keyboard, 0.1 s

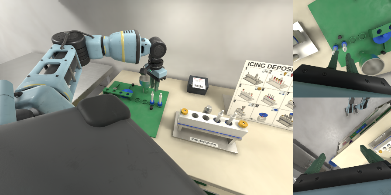R 425 104 -125, 0 100 0, -67 0 75, 110. L 41 388 500, 0 100 0, -58 0 81, 24. Base. Head 48 43. Camera 1409, 0 68 74, 100 0 0

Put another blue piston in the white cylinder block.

L> a2 w1
